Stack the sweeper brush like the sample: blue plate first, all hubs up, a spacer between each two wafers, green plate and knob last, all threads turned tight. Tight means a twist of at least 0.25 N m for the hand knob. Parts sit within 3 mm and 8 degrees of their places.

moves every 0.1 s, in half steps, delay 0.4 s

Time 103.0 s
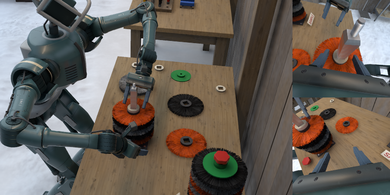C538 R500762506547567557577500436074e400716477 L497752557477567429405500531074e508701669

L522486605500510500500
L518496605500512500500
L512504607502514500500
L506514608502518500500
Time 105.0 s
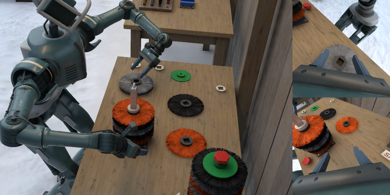C538 R500762506547567557577500436074e400715477 L496775649435567463450499587074e482723723

hold
L500504500500496500500
L502510498500492500500
L502518498500486500500
L502528498500482500500
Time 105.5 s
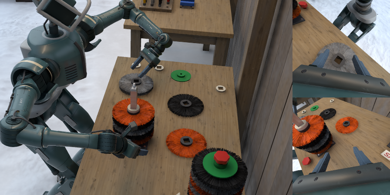C538 R500762506547567557577500436074e400715477 L496775651435567465453500588074e481723723

L502536500500484500500
L502538500500488500500
L502532500
L500524500500498500460
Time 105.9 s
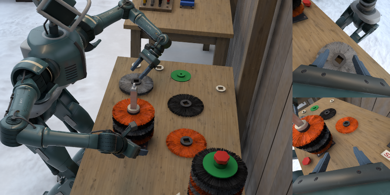C538 R500762506547567557577500436074e400715477 L497778651437567460447500585074e480724724

L500514500500500500460
L500506500500500500460
L500500500500500500460
L500500500500500500460
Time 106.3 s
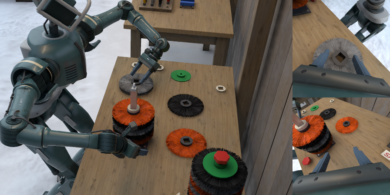C538 R500762506547567557577500436074e400715477 L497785651440567456441500581074e479725725

L500500500500500500490
L500500500500500500490
L500500500500500500490
hold
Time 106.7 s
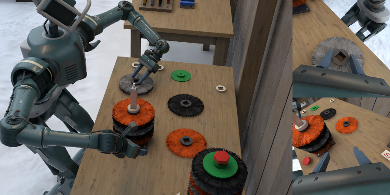C538 R500762506547567557577500436074e400715477 L497786651440567456441500581052e479725725

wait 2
L500484494500496500500
L501466486500490500500
L502436474500482500500
L502414464500476500500
L501402456500472500500
L501400452500470502500
L501400448500468502500
L501402446500466500500
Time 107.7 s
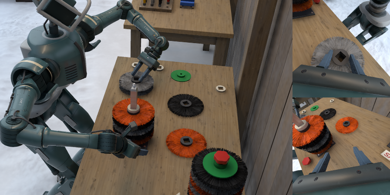C538 R501762506547567557577500436074e400715477 L497777647445567451433500574052e476724727

L503406442498466500500
L502408438498464502500e510474491
L502414436500464502500
L500420436500466500500
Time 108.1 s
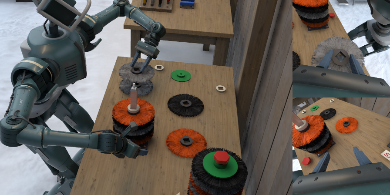C538 R500762506547567557577500436074e400715477 L498759638455567441420499560052e475722728

L500428436500466500500
L502434434500466500500
L502442434498468500500
L500446434498468502500e528448460
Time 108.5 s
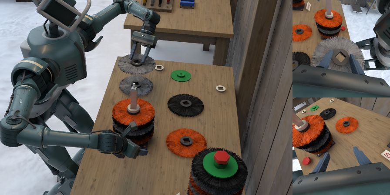C538 R500762506547567557577500436074e400715477 L498740625472567432407500538052e477717726

L500452432500468502500e526440458
L500458430500470500500
L500466428500470500500
L500470426498470500500
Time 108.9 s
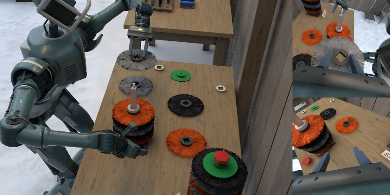C538 R501762506547567557577500436074e400715477 L498724609491567426401500512052e485706718

L499476422498470500500
L497480418500470502500e507422419
L497486412500472502500e501420408
L499494408500472500500
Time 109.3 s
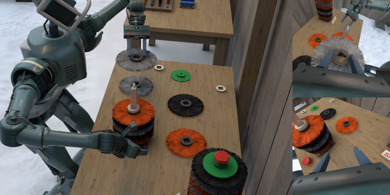C538 R501762506547567557577500436074e400716477 L498717596506567426400500492052e489696709

L498504404500474500500
L498508406500478500500
L500510426500486500500
L499508452498492500500
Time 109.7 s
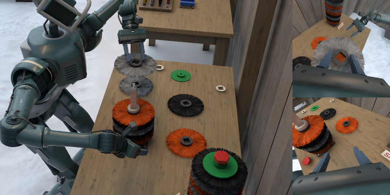C538 R500762506547567557577500436074e400715477 L498712579521567429404500471052e491680692

L501504480498496502500
L502500494
hold
hold
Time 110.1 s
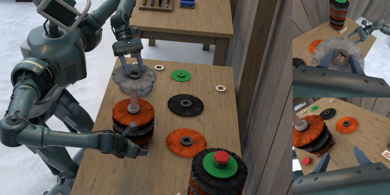C538 R500762506547567557577500436074e400715477 L498714560532567433410501457052e489670671

hold
L500512496
L500524492
L499538490
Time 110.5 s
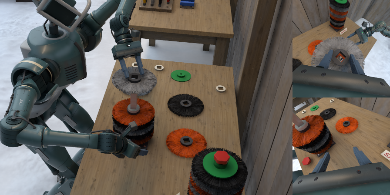C538 R500762506547567557577500436074e400715477 L498714557533567433410499456052e489670668

L500546494e503502484
L498550496e503502486
L498552500e505506488
L500566500
L500580500
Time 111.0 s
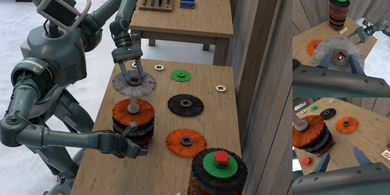C538 R500762506547567557577500436074e400716477 L498719555533567433410500456052e490670666

L498582500
L498572500
L498552500e517524483
L498532500e509514489
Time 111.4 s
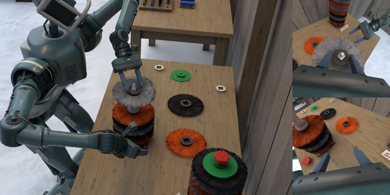C538 R500762506547567557577500436074e400716477 L498731555533567433410500456052e492672662

L498514500e504506496
hold
L500504500
hold
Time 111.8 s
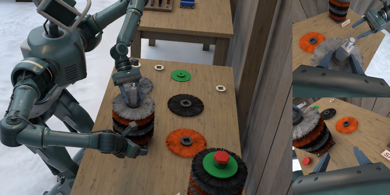C538 R501762506547567557577500436074e400716477 L498746555533567433410500456052e497678658

L500504500500500502522
hold
hold
hold
hold
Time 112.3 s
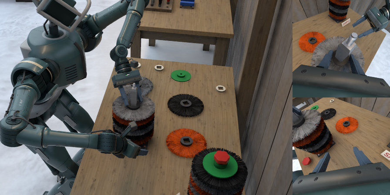C538 R500762506547567557577500436074e400716477 L498747555533567433410500456052e497679657

hold
hold
hold
L500498502
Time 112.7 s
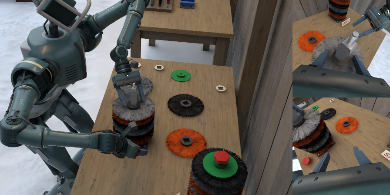C538 R500762506547567557577500436074e400716477 L498748555533567433410500456074e497679657

L493496514500504500500
L484490531500508500500
L473482560500516500500e488486571
L469478582500524498500e478482601
L472478596500528500500
L478484595502528500500
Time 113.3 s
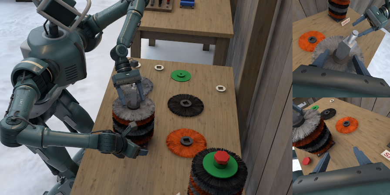C538 R500762506547567557577500436074e400716477 L497747557531567433409499458074e497679659

L487488587502526500500
L495494576500522500500e466524600
L502498570500520500500e476546596
L508500568500520500500e485570593
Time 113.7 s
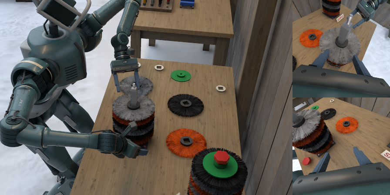C538 R500762506547567557577500436074e400716477 L491743574520567428404500473074e493677678

L514504571500522500500e485590593
L518508575500524500500
L527514581500524498500
L535518586500526498500
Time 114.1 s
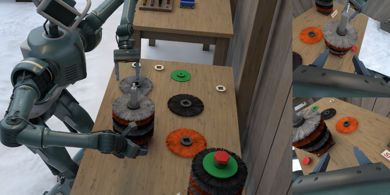C538 R500762506547567557577500436074e400716477 L490741590508567426401500488074e487682700

L543526592500526498500
L551530591500526500500
L555534589502524500500
L559538587502524498500
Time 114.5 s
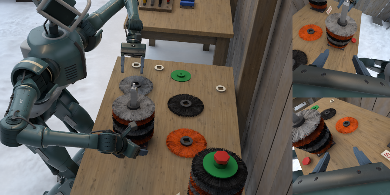C538 R500762506547567557577500436074e400715477 L494744606496567426400500505074e482702719

L561540585502522498500
L561542585500520498500
L561544585500518498500
L559546585502516498500
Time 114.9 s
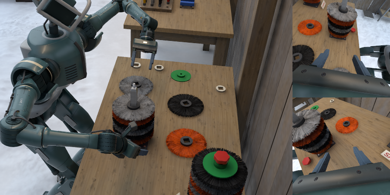C538 R500762506547567557577500436074e400715477 L506751628481567428403499525074e473717729

L555548585502516500500
L551548585502514500500
L547548589502512498500
L540548594500512498500
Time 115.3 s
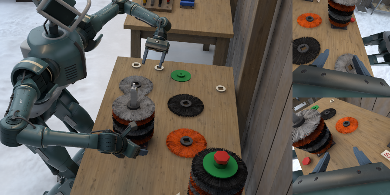C538 R500762506547567557577500436074e400715477 L517759644473566430407500536074e473719729

L530548596500510500500e517500487
L520546599502508500500
L506538600502506498500
L494536599
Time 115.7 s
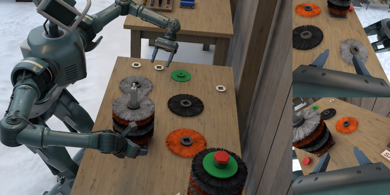C538 R500762506547567557577500436074e400715477 L527769663466567434411500545074e477720727

L488524575
L489514547
L493506522
L496502508
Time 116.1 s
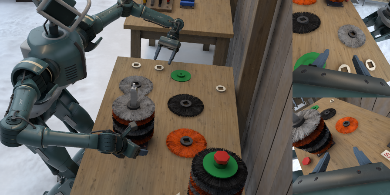C538 R500762506547567557577500436074e400716477 L530778684463567436413500550074e479721725

L500500500500502500500
hold
hold
hold
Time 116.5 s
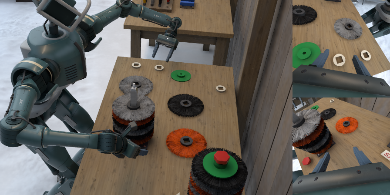C538 R500762506547567557577500436074e400716477 L528780693463567436413500550074e477722727

L498512500
L498526498
L498542498
L500550498
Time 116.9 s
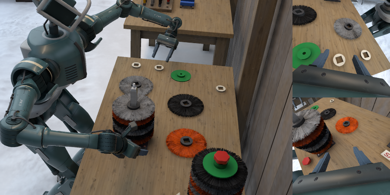C538 R500762506547567557577500436074e400716477 L528780693462567436414500551074e477722726

L500542500
L500530500500500500460
L500514500500500500460
L500506500502500500460
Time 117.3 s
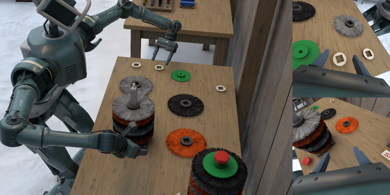C538 R500762506547567557577500436074e400716477 L528787692462567436414500551074e478723726

L500502500502500500460
L500500500500500500460
L500500500500500500490
L500500500500500500490
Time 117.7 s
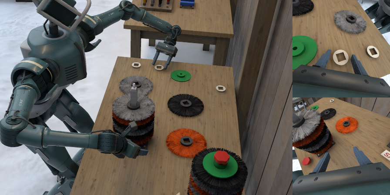C538 R500762506547567557577500436074e400716477 L528792692462567436414500551059e480725724

L500500500500500500490
hold
hold
hold
R510504507 L500484494500502500500
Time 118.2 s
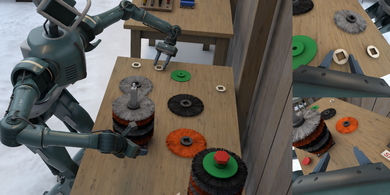C538 R500762506547567557577500436074e400716477 L528792692462567436414500551048e480725724

R525508519 L497466486500506500500
R548514535500498500500 L496444462500508500500
R569520546 L492430438500508500500
R583522553500496500500 L491424420500508500500
R585520553e598494528 L489428415500506500500
R587520555500498500500 L489432411498506500500
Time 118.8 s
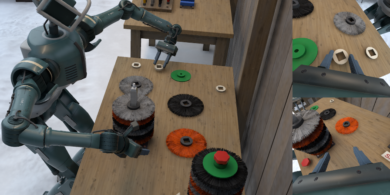C538 R503763507547567557577500436074e403715477 L528789691461567437415500552048e479724725

R587520555500498498500 L486434407
R586524557500496498500 L486436405498504502500
R582526559 L486438405500504502500e527476478
R580528565500498500500 L488440405500504500500e529468474
